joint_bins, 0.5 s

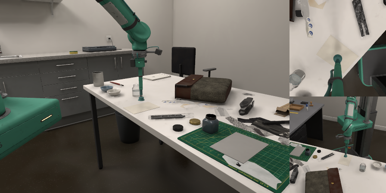R joints -56 31 28 72 -16 59 39, 396 507 39, 0 0 -100, 4 -100 0, 40. Torso joints 509. Camera 598 -353 326, -20 94 -29, 98 20 -3

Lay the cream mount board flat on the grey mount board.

128 138 134 125 133 111 133 0 128
